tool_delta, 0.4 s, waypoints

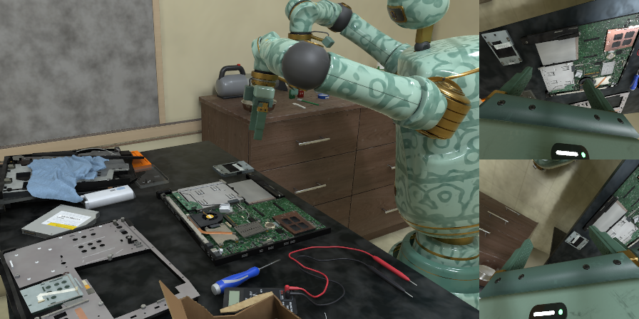R 173 268 1314, 0 100 0, -26 0 -96, 110. L 44 348 1131, -14 99 -9, 8 -8 -99, 100. Camera 532, 0 36 93, 100 -1 0

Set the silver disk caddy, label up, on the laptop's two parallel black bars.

R500500500500500500500 L457356564497481462500
